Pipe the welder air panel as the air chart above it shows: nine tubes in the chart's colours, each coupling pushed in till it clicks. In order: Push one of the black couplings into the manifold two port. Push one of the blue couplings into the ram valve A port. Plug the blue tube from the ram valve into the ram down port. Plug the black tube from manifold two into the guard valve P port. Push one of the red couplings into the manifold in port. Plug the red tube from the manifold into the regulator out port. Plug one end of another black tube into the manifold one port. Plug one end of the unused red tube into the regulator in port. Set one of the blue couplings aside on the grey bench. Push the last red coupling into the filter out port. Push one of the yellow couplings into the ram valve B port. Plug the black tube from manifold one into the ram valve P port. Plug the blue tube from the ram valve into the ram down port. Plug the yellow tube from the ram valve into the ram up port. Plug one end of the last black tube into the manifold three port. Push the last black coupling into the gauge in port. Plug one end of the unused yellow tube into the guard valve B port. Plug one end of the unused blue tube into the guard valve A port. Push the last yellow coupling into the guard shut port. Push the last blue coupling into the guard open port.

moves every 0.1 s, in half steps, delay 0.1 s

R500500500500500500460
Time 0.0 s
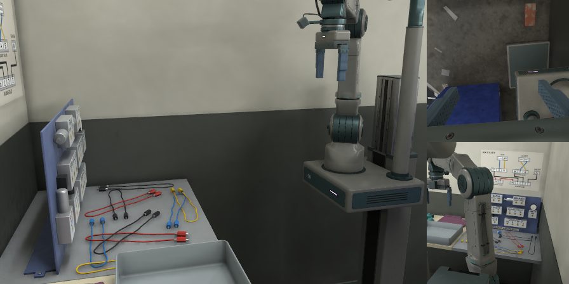C513 R582519536499600500479499598110e621477612

R501500502501500494460
R503500501502500487460
R503498501504500479460
R506498501507500472470
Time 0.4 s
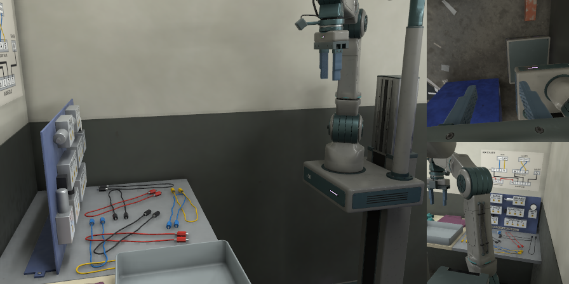C513 R582519536506600501479500598043e621478611

R508498502508500467500
R508498502508500464500
R508498502508500464500
R508498502507500465500
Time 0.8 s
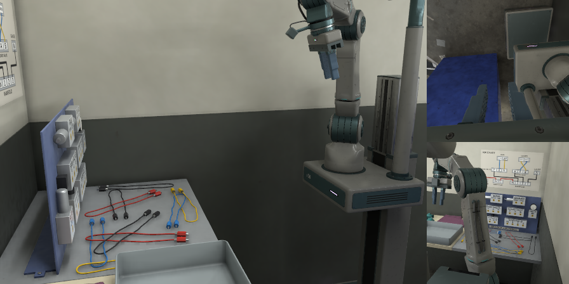C513 R584519537530595507479500598028e616479604

R507498503505500471500
R504498502505500478500
R504498502503500486500e480504494
hold
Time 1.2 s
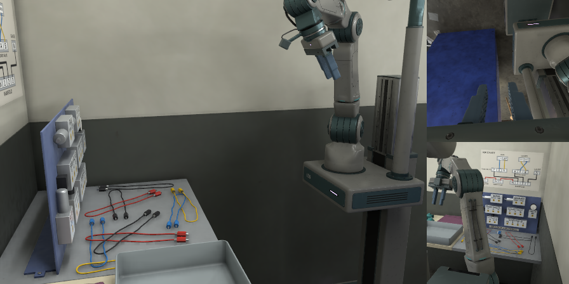C513 R585518537547587510479500598028e612481599

hold
hold
hold
B495500500
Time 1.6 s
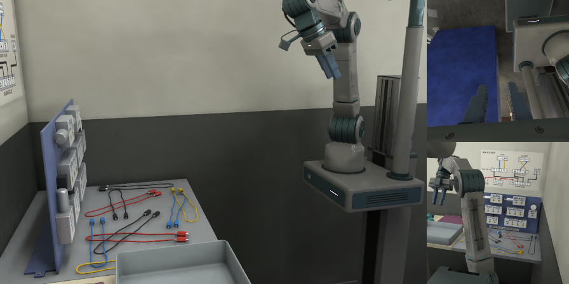C513 R586518537548587510479500598028e610481599

R500500500 B482500498
R504500500500500500500 B466500497
R508498502 B454500496
B449500496
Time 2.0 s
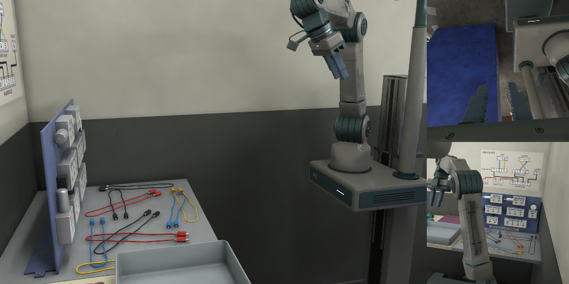C513 R594518539549587510479500598028e617481601

B451500495
B460500495
B475500496
B492500500
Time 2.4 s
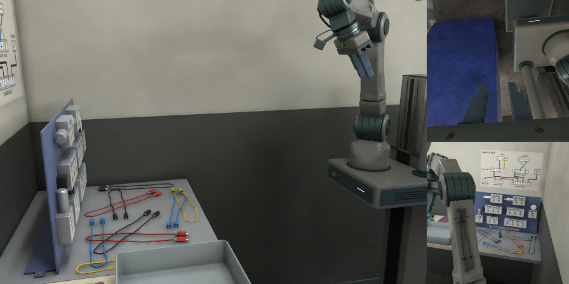C513 R613518544548587510480500598028e636481605

B504500507
B511500518
B516501529
R502500499 B520501539
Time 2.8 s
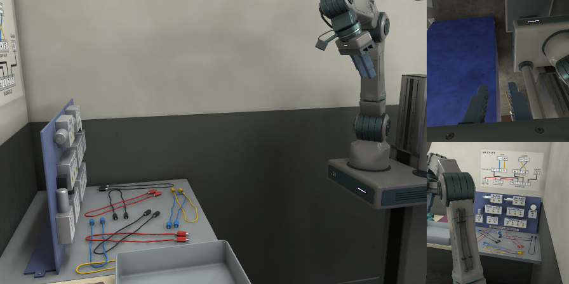C513 R613518542548587511478500597028e637481605

B525501547
B530502554
R500500500 B534502562
B537503567
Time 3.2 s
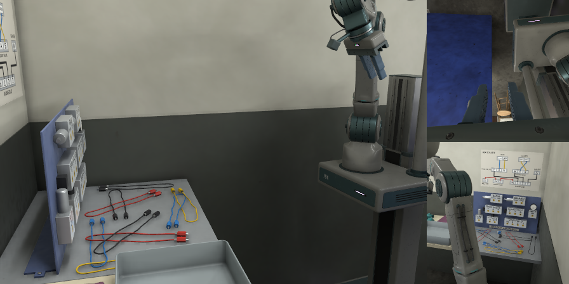C513 R616518532546587518463500593028e631481598

B540503571
B542503575
B544503578
R502500499 B545504581
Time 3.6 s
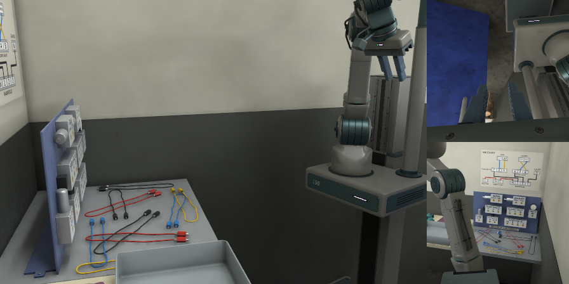C513 R622518517541587528444500583028e623481586

B545504582
B545504580
B544503576
B542503574
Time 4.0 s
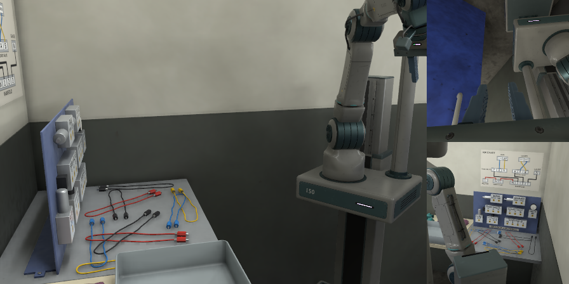C513 R633518503533587537426500567028e617481570

B539503570
B536503566
B532502558
R498500501 B528502549
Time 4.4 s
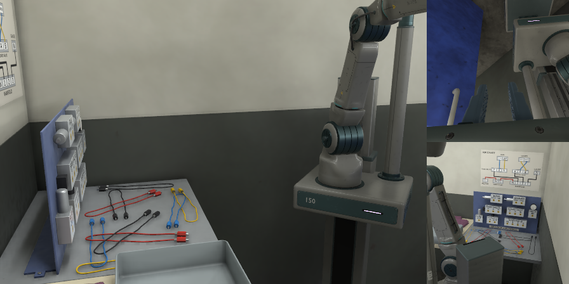C513 R645518493525587543413500550028e615481554

B524502541
B519501533
B513501523
R498498501 B508501514
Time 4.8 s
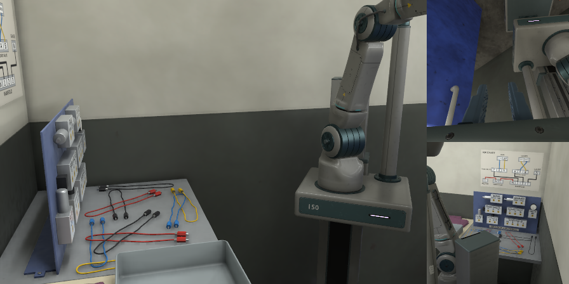C513 R652518488520587546408500540028e615481545

R498498501 B503501506
B503501496
B507501484
B512501472
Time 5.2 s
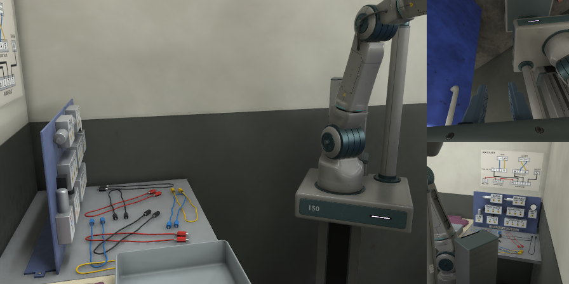C513 R652518487519587546408500539028e615481543

R495502496 B517500458
B521500447
B525499437
B529499429
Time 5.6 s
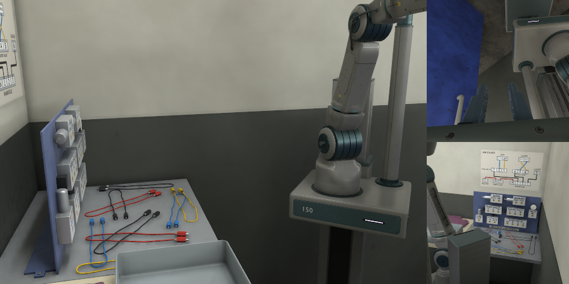C513 R637518476524587543413500549028e608481537

R497498499 B532498421
B533498415
B534497411
R498500501 B536497411
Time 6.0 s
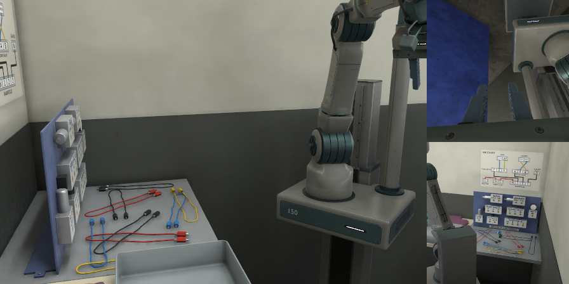C513 R607518461533587537425500566028e593481527

B537496411
B536496413
B534496416
B532497424
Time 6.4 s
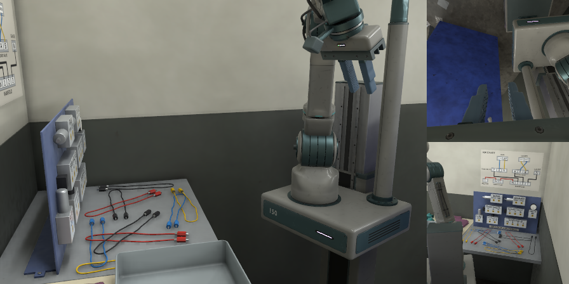C513 R570518452541587528444500583028e573481519

B530497430
R503500501 B527497438
B523497446
B519498458
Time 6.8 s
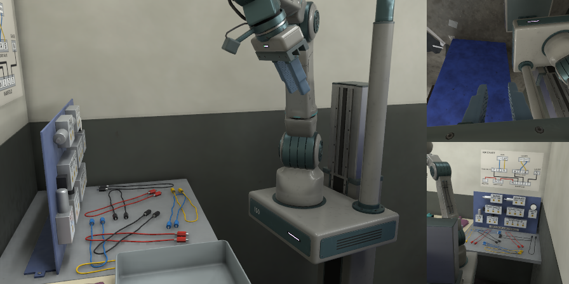C513 R539518452546587519462500592028e554481518

B515498469
B510498480
B505499490
R504500500
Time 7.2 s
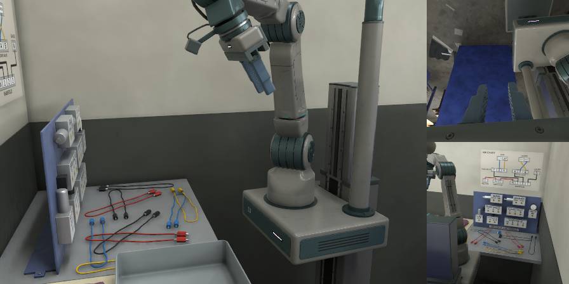C513 R526518454548587515470500595028e545481518

hold
hold
hold
R484512519499498506500 B500500500
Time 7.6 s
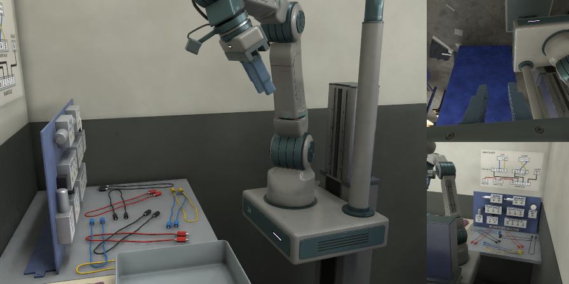C513 R526518454547587515470500595028e545481518

R468526539496496509500
R452538560494492513500
R442546569494490518500
R437548574494490520500
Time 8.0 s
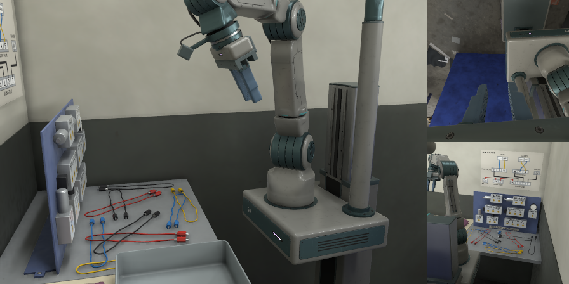C513 R519525463540590514466500594028e547480523

R436548575492492521500
R437548577491492520500
R437550577493490519500
R436550575493490519500
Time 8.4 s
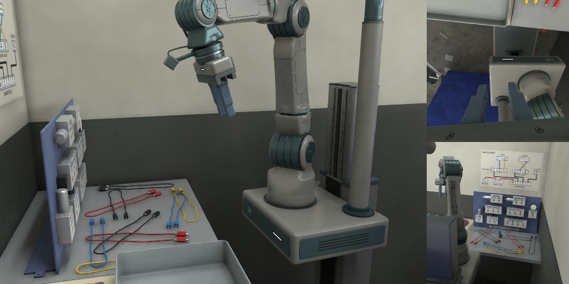C513 R505535479526596511460501591028e551478534

R436548575491490520500
R436548575491490520500
R439548576491490520500
R437550574491492520500
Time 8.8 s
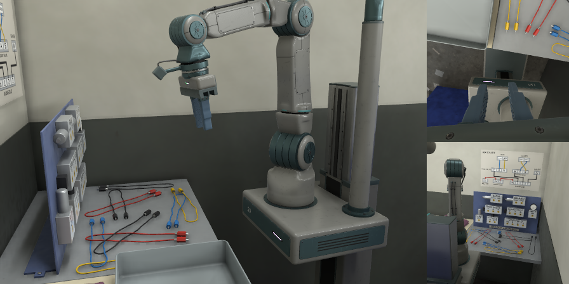C513 R492546495513599506453501588028e555477541

R436550575490492518500
R436548575490490518500
R436548575490490518500
R439548576490492518500
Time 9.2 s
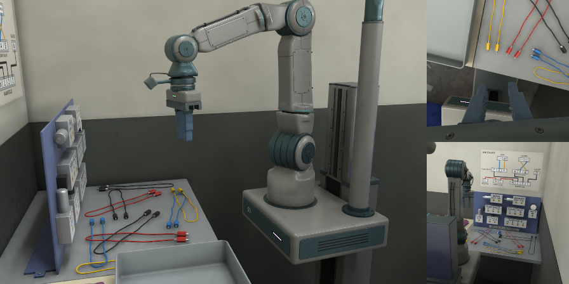C513 R479557512500600499446501584028e557477545

R437550577490492518500
R436550575490490518500
R437548574490490518500
R436548575487492517500
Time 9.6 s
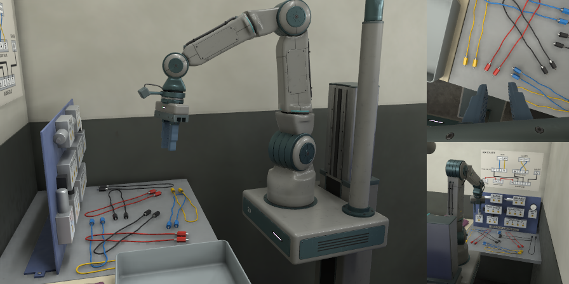C513 R466568528488599491440500580028e554477544

R436550575487492517500
R436550575489492516500
R437548574489492516500
R436548575486492516500e406524481
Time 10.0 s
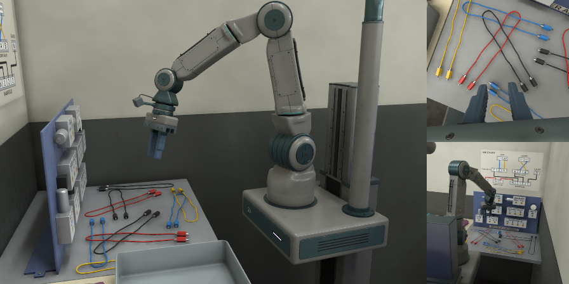C513 R453578544477595481435500576028e543478540

R439548573488490515500
R448542560490492514500
R464530544492494510500
R480514524494498506500
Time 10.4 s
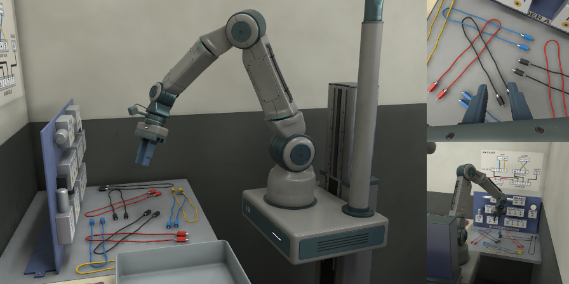C513 R441588558470591471431500572028e523484538

hold
hold
hold
R485518502500482500500
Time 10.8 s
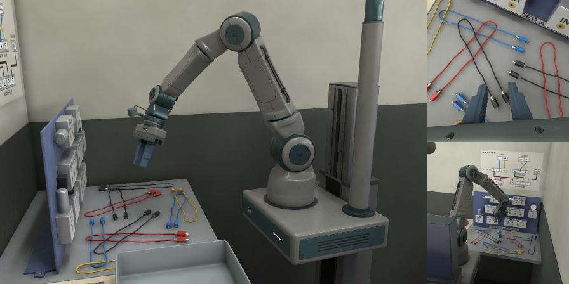C513 R440589560469590469430500572028e519486540

R471536506500462500500
R455554511498444501500
R448562515497432502500
R447568516497428502500e390586535
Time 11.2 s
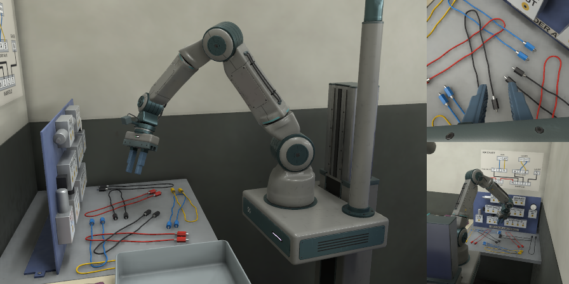C513 R433597561479590460412500547028e507492543

R444570516497426502500
R445570513497426502500
R447568516498430501500
R456556513498442501500
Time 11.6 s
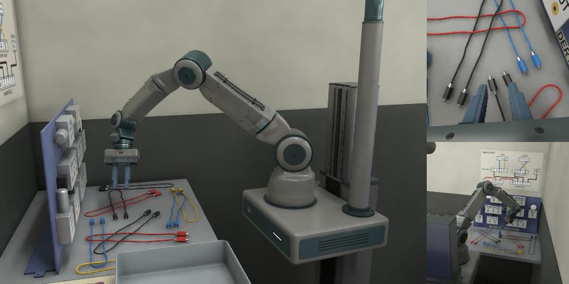C513 R421612565503588453400500493028e485512551

R468540508498458501500
R483520503498478501500
R494506501
hold
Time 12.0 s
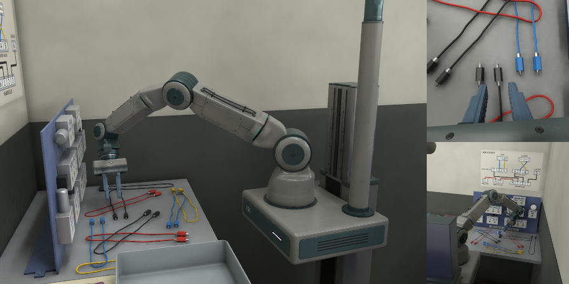C513 R415619567516588455406500467028e475528556

hold
R504520488
R509540476
R510550470e491512477
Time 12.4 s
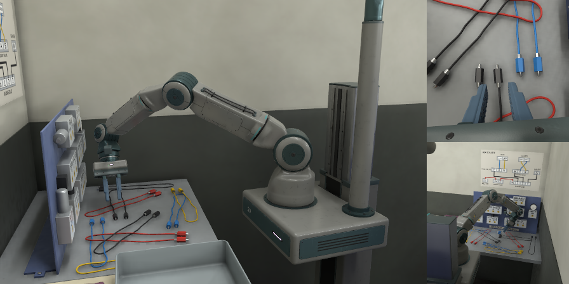C513 R416622565515588455405500468028e475528556

R508550474e492514479
R506542482
R504532491
R502516499
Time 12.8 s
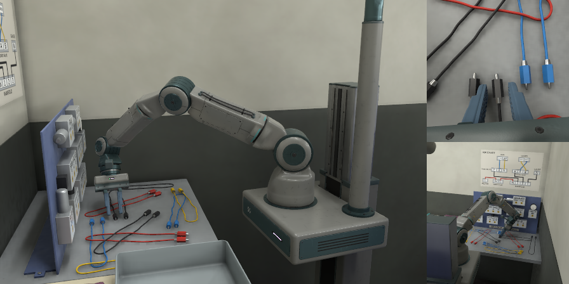C513 R417631560515588455405500468028e473532553

hold
hold
R500500500502498499472
hold
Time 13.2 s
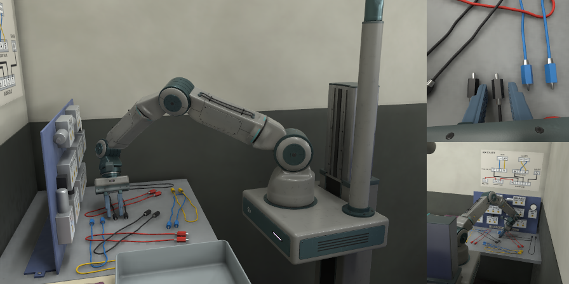C513 R417633560515588455405500468022e473532553

R500500500500500500500
hold
hold
hold
R500496500
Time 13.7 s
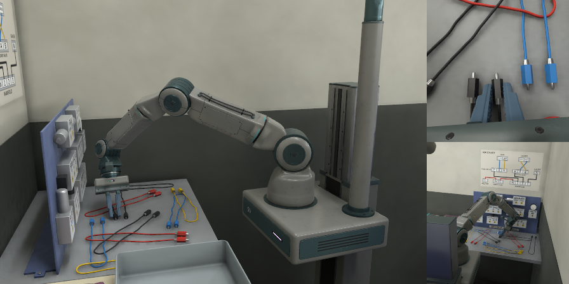C513 R417633560516588455406500467014e473533553

R499478503500502500500
R496458509500508500500
R488450526500530500500
R482454539500554500500
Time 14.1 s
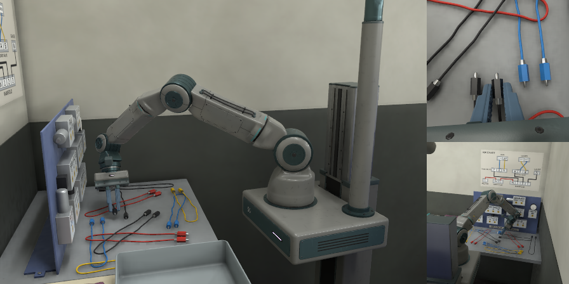C513 R416627562513588455404500472014e474530553

R477464547498568501500
R477472547498572501500e520468509
R477476547497574499500e518470503
R477476547498574501500e520470497
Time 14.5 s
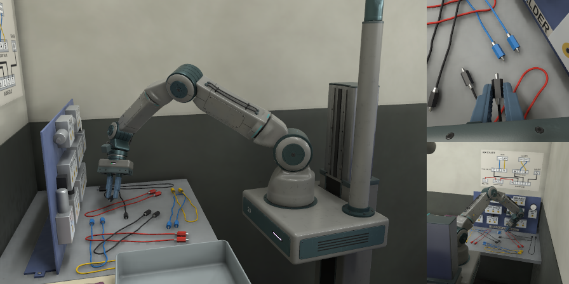C513 R412620572489588453402500522014e478523556

R477478550498574501500
R478478549500574500500
R477476547500574500500
R477476547501574502500
